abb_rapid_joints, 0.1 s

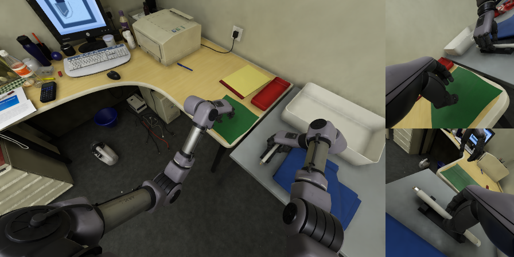R joints 62 -3 34 35 -89 -80, 668 -138 28, 0 0 -100, 11 99 0, 12, tips 15 32 124, 22 60 125, 5 57 125, -12 56 121, -30 54 110. L joints 30 -9 96 16 -78 -26, 647 129 102, 25 -15 -95, -82 50 -30, 32, tips 15 -23 124, 23 -70 125, 5 -70 125, -13 -71 122, -33 -71 109. Torso joints 388. Base. Camera 217 38 676, 44 29 -85, 55 -84 0
T_ROB_R: MoveAbsJ [61.6,-2.8,33.5,35.1,-89.2,-80.1], vmax, fine, tool0;
T_ROB_R: g_MoveTo 11.5;
T_ROB_R: Set_thumb [15.1,32.0,124.2];
T_ROB_R: Set_index [21.6,59.6,125.0];
T_ROB_R: Set_middle [5.0,57.4,125.5];
T_ROB_R: Set_ring [-11.5,55.6,121.2];
T_ROB_R: Set_little [-29.6,54.5,109.6];
T_ROB_L: MoveAbsJ [30.3,-9.5,95.9,16.3,-77.9,-26.4], vmax, fine, tool0;
T_ROB_L: g_MoveTo 31.9;
T_ROB_L: Set_thumb [14.9,-23.3,124.2];
T_ROB_L: Set_index [22.6,-70.2,125.5];
T_ROB_L: Set_middle [5.0,-70.2,125.1];
T_ROB_L: Set_ring [-12.9,-70.9,121.7];
T_ROB_L: Set_little [-33.2,-71.3,109.5];
Set_torso [387.7];
Set_base [0.0,0.0,0.0];

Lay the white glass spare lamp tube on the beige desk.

T_ROB_R: MoveAbsJ [59.9,-2.9,39.6,34.9,-92.3,-76.8], vmax, fine, tool0;
T_ROB_R: g_MoveTo 0.0;
T_ROB_R: Set_thumb [16.1,46.0,120.2];
T_ROB_R: Set_index [20.7,53.7,122.9];
T_ROB_R: Set_middle [5.0,52.1,123.4];
T_ROB_R: Set_ring [-11.5,54.4,121.2];
T_ROB_R: Set_little [-29.8,54.4,109.6];
T_ROB_L: g_MoveTo 32.1;
T_ROB_L: Set_thumb [14.8,-23.1,124.3];
T_ROB_L: Set_index [22.2,-70.4,125.5];
T_ROB_L: Set_middle [5.0,-70.3,124.8];
T_ROB_L: Set_ring [-13.3,-70.2,121.8];
T_ROB_L: Set_little [-33.3,-71.1,109.4];
Set_base [0.0,-0.1,0.0];
